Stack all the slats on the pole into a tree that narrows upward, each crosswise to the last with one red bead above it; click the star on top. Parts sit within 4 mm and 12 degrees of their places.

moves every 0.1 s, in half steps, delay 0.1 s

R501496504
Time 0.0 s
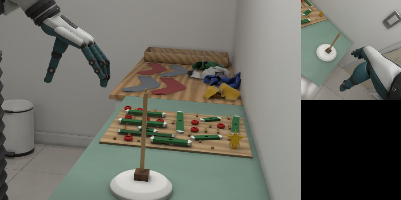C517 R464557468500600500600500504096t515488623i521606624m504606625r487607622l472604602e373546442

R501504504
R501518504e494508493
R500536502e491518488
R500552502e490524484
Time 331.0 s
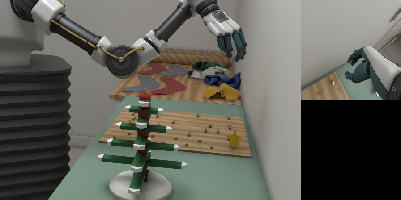C517 R567554558530594515547500412027t515526624i523568625m506568625r490540566l478539559e482565568

B512504506
hold
hold
hold
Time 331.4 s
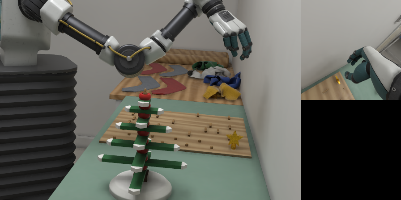C517 R571554563530594516548500412027t515526624i523568625m506568625r490540566l478539559e487565574

hold
hold
hold
hold
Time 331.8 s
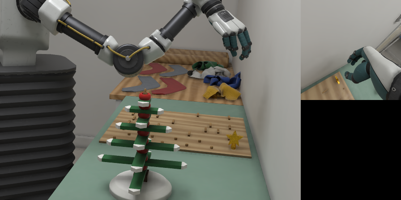C517 R571554563530594516548500412027t515526624i523568625m506568625r490540566l478539559e487565574

hold
hold
hold
hold
R497506503500504500500
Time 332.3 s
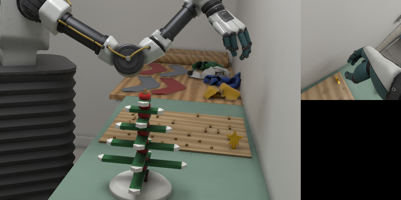C517 R571554563530594516548500412027t515526624i523568625m506568625r490540566l478539559e487565574

R497520503500508500500
R497544505500516500500
R499564506500524500500
R498582509500532500500
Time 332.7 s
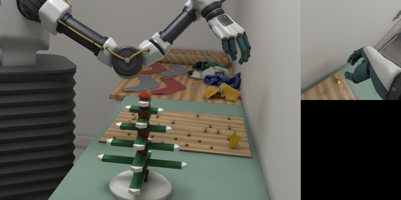C517 R571559563531594514543500410027t515526624i523568625m506568625r490540566l478539559e486568575

R497592507500536498500
R497598507500536500500
R497598507500536500500
R498598509500538500500
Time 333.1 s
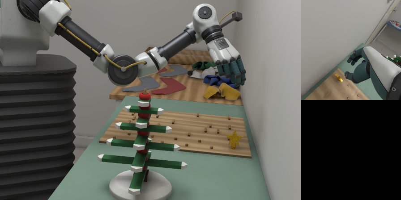C517 R571577564533594507520500402027t515526624i523568625m506568625r490540566l478539559e481575580

R498596509500536498500
R500588508500534500500
R499576506500528500500
R499552504500520500500
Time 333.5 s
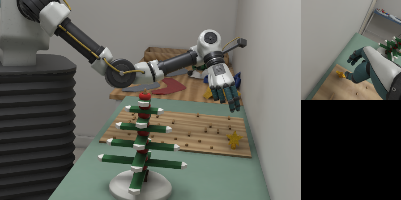C517 R571598565534594498495500400027t515526624i523568625m506568625r490540566l478539559e479578587

R497532503500512500500
R496510501500506498500
R496500501
hold
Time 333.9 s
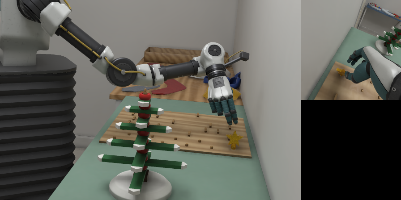C517 R571606566534594495484500401027t515526624i523568625m506568625r490540566l478539559e480578590

hold
R505506503500500502500
R511518504
R513536503499500502500
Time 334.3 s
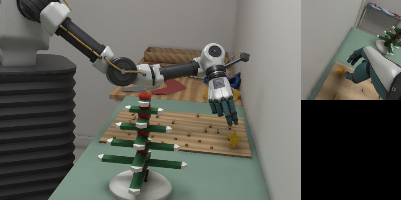C517 R572608566533594495484500401027t515526624i523568625m506568625r490540566l478539559e480578590

R511546502
R504548501
R500538500
R498528500
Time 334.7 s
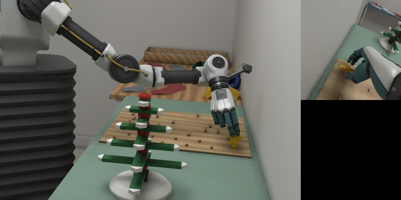C517 R574617566532594494484499401027t515526624i523568625m506568625r490540566l478539559e482575592

R496518501
R497508503
hold
hold
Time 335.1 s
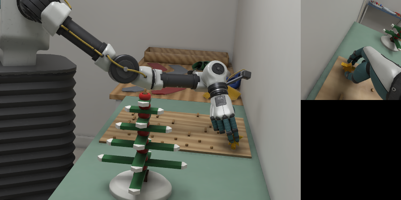C517 R574622566533594494484499401027t515526624i523568625m506568625r490540566l478539559e481576593

hold
Rt500505500i500495500m500495500
hold
Rt500505500i500495500m500495500
Rt500504500i500495500m500495500
Rt500504500i500495500m500495500
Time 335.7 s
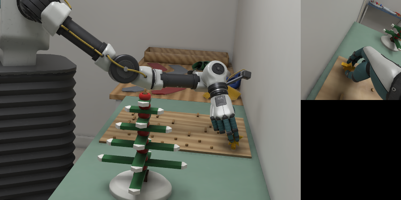C517 R574622566533594494484499401018t515530624i523564625m506563625r490540566l478539559e482576593

Rt500504500i500494500m500495500
Rt500504500i500494500m500495500
Rt500504500i500494500m500495500
Rt500501500i500498500m500499500
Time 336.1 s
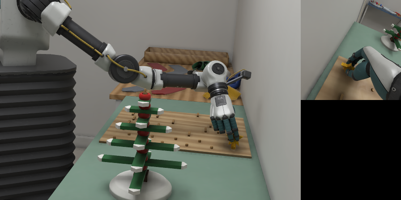C517 R574622566533594494484499401008t515534624i524557626m506558626r490540566l479539559e482576593

Rt501507498i499497498m500497498r500500499
Rt501514495i498494497m500495497r500500497l500500497
R498496500t502518493i498492496m500492496l501500497
Rr500500497
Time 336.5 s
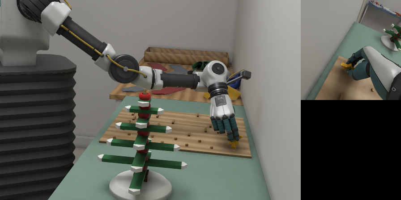C517 R574622566533594494484499401006t515535624i523556625m506556625r490540565l478539559e482576593

Ri499491497m499491496r500500497l501501498
Rl501501498
Rr500500497l500500498
Rl500500498
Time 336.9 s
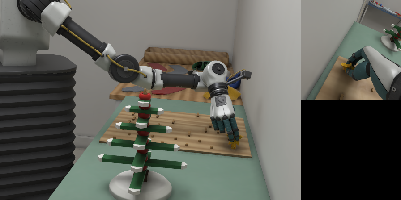C517 R574622566533594494484499401005t515536624i524556625m507556625r490540561l479540555e482575593

R496494501r500501497l500500498
R496482501
R496468501r500501498l500501498
R498446500500498500500
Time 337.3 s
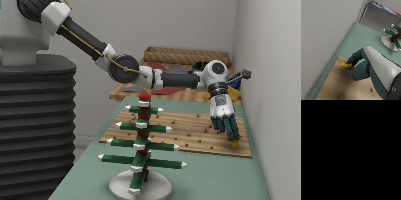C517 R574621566533594494484499401005t515536624i524556625m506556625r490541558l479540553e482576593

R498430500500494500500
R498426499500484500500r500501499l500501499
R496434499500474500500
R496444499500466500500
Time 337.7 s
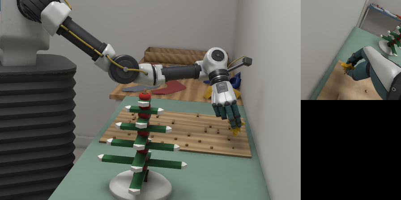C517 R575609566533594496489499401005t515536624i524556625m506556625r490541557l478541551e481576591

R498450499500462500500
R498452499500460500500
R498452499502460500500
R498452499502462500500
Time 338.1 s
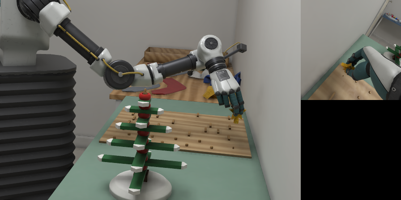C517 R575600566533594503512499401005t515536624i524556625m506556625r490542556l478542551e478580584

R498452499500462500500
R498450500500462498500
R498452499500462498500
R498450499500462500500
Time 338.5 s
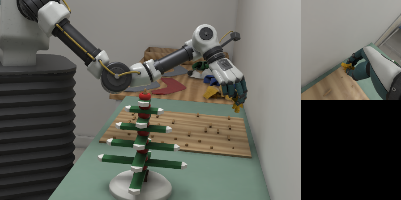C517 R574590566531594513541500409005t515536624i524556625m506556625r490542556l478542551e477580576

R498450500500462500500
R498450500502462500500
R498452500502460500500
R498450499500460500500
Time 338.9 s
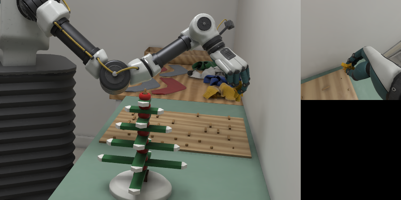C517 R574581566526594521564500423005t515536624i524556625m506556625r490542556l478542551e477577567

R498452500500462500500
R500450500502462500500
R500450500502462500500
R500452500500462498500
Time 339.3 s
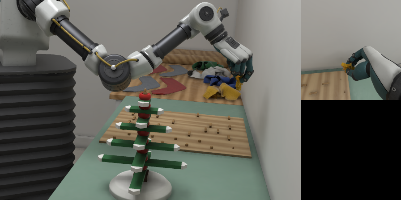C517 R574571566519594528583500444005t515536624i524556625m506556625r490542556l478542551e478571558

R498452500500460498500
R498450500502460500500
R500450500502462500500
R500450500500462500500
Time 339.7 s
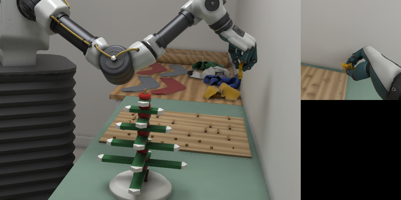C517 R574562566511594532595500469005t515536624i524556625m506556625r490542556l478542551e480564552

R499452502500462500500
R499452502500462500500
R498456500500466500500
R498464500500474500500
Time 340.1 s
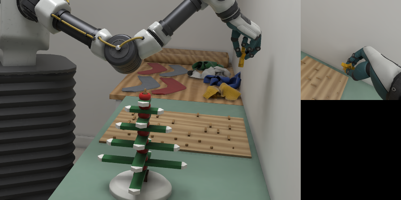C517 R575553566501594534600500495005t515536624i524556625m506556625r490542556l478542551e484555553

R498474500502482500500
R497486503502490500500
hold
Rt503516495i498491497r499501499
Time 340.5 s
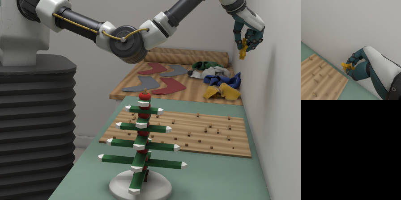C517 R575548566496594535599500510005t515536624i524556625m506556625r490542556l478542551e487550555

hold
hold
B498499499
B491497496
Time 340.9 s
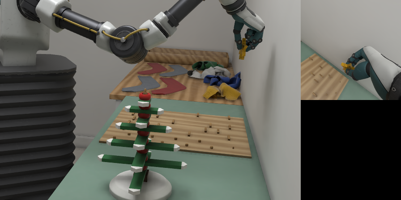C517 R575548566496594535599500510005t515536624i524555626m506556625r490543556l478542551e487550555

B482494491
R491492496500500498500 B472492487
B463489482
B455487479
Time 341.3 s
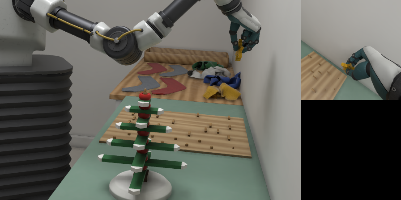C517 R569548558497594535600500508005t515536624i524555626m506556625r489543556l478542551e480550547

R494496499 B449485476
B445484474
B443483473
B444483473
